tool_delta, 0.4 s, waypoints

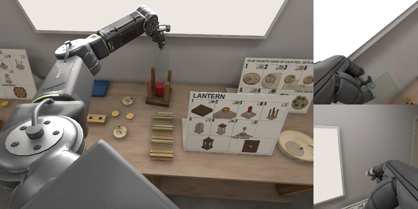R 453 -39 144, -31 62 72, 73 -33 60, 81, tips 13 -10 103, 18 89 104, 3 89 105, -11 90 102, -24 88 86. L 24 388 686, 18 98 0, -20 4 -98, 0, tips 13 -31 104, 20 -43 105, 6 -43 105, -9 -36 48, -18 -35 43. Base. Head 39 51. Camera 706, 0 78 63, 100 0 0

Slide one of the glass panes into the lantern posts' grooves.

R500500500500500500500 L498501512500500500501t500492497i498503499m499504498r500500500l500500500 B500500500 E500500
